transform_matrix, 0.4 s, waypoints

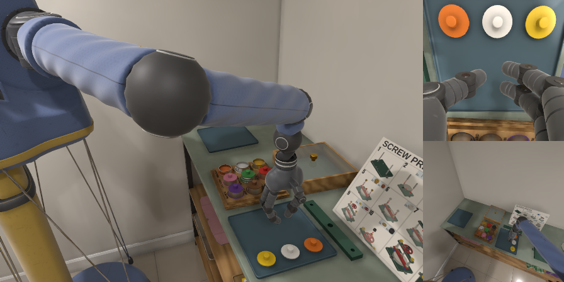R 491 -719 97, 0 1 -100, -90 43 0, 20, tips 0 -22 176, 15 21 178, -15 20 178. Camera -100 -1162 749, 53 70 -47, 77 -63 -6
matrix: -0.435 -0.901 -0.001 0.491 -0.901 0.435 0.008 -0.719 -0.007 0.004 -1.000 0.097; gripper: 0.020; thumb: 0.000 -0.022 0.176; index: 0.015 0.021 0.178; middle: -0.015 0.020 0.178

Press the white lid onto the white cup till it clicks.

matrix: -0.435 -0.900 0.000 0.459 -0.900 0.435 0.003 -0.786 -0.002 0.002 -1.000 0.067; thumb: 0.000 -0.022 0.177; index: 0.015 0.020 0.178; middle: -0.015 0.021 0.179
